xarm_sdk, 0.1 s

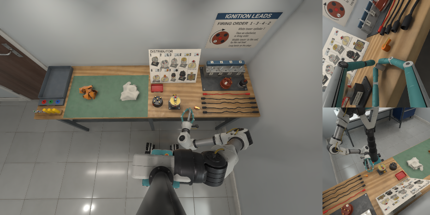R 456 -211 830, 94 -19 -29, -28 6 -96, 13, tips 0 -10 198, 13 6 199, -13 5 199. Base. Camera 38 -5 1923, 36 3 -93, 6 -100 0
arm.set_servo_cartesian([456.0, -211.5, 829.7, -106.9, 0.3, -101.4])
arm.set_gripper_position(64)
arm.move_thumb(0.0, -10.3, 198.0)
arm.move_index(13.0, 5.9, 198.7)
arm.move_middle(-13.2, 5.4, 198.8)
base.move(0.0, 0.0, 0.0)

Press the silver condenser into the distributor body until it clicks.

arm.set_servo_cartesian([455.8, -211.5, 825.4, -107.1, 0.3, -101.4])
arm.set_gripper_position(2)
arm.move_thumb(0.0, -10.2, 197.9)
arm.move_index(8.0, 4.8, 197.4)
arm.move_middle(-8.9, 4.9, 197.4)
base.move(0.0, -0.1, 0.0)
